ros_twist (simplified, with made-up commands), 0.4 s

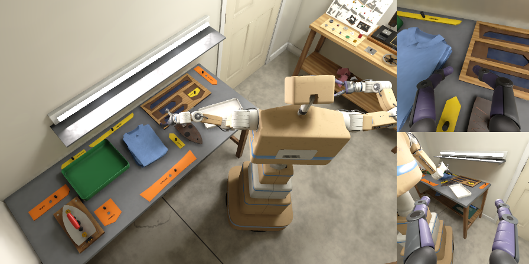R 368 -283 332, 10 98 -17, 99 -10 -4, 126, tips 0 -74 146, 0 74 147. L 256 734 96, 34 65 -68, 89 -45 1, 38, tips 0 28 146, 0 -27 147. Base. Camera -779 470 1684, 51 2 -86, 3 -100 0

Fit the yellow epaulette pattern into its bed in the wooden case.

right_twist: {linear: {x: 0.000, y: -0.001, z: 0.000}, angular: {x: 0.00, y: 0.00, z: 0.00}}
right_gripper: {position: 0.126}
right_thumb: {thumb_x: 0.000, thumb_y: 0.000, thumb_z: 0.000}
right_index: {index_x: 0.000, index_y: 0.000, index_z: 0.000}
left_twist: {linear: {x: -0.052, y: -0.041, z: -0.008}, angular: {x: -0.04, y: 0.02, z: 0.67}}
left_gripper: {position: 0.038}
left_thumb: {thumb_x: 0.000, thumb_y: 0.000, thumb_z: 0.000}
left_index: {index_x: 0.000, index_y: 0.000, index_z: 0.000}
cmd_vel: {linear: {x: 0.000, y: 0.000}, angular: {z: 0.000}}
